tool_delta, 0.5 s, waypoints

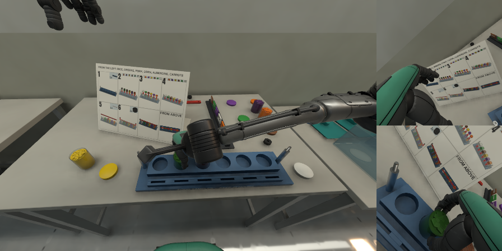R -22 364 237, -3 100 -1, -30 0 95, 49, tips 14 15 124, 24 78 126, 6 78 125, -10 43 56, -22 41 51. L -189 11 286, 0 100 0, 4 0 -100, 96, tips 15 12 123, 21 -106 124, 4 -106 125, -13 -107 122, -28 -104 102. Base. Head -2 34. Camera 437, 0 68 74, 100 -1 0

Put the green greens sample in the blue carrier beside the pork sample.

R467510449500500500518t500491500i500510500m500510500r500499504l500499503 L501501500500500500500 B500500500 E501499
